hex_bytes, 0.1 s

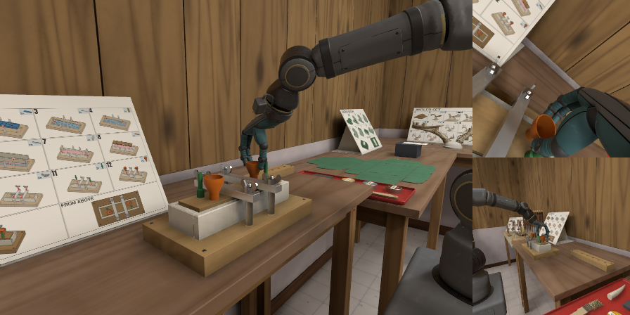R 39 120 587, -1 100 2, -54 -2 84, 31, tips 13 17 105, 20 61 106, 5 60 105. Base. Camera 238, 0 18 98, 100 1 0

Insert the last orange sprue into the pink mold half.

8047FE7BC80080080093E8027F180180181180180080F801800800800
